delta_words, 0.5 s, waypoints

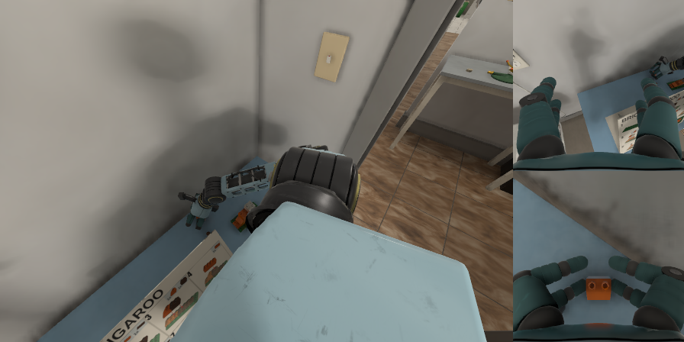R -243 684 350, -52 85 5, 8 -1 100, 23, tips 19 -19 109, 19 19 109, -19 22 110, -19 -22 110. L -434 276 -149, -37 58 73, 88 -1 47, 112, tips 19 66 131, 19 -66 131, -19 -66 131, -19 66 131. Base. Head -67 50. Camera 713, 0 76 64, 100 0 0

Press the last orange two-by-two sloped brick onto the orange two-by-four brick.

R right 50 up 30 near 10 tipaway 1 ccw 38 tipright 4 open 1t500500500i500500500m500492496r500507496 L right 0 B500500500 E501500
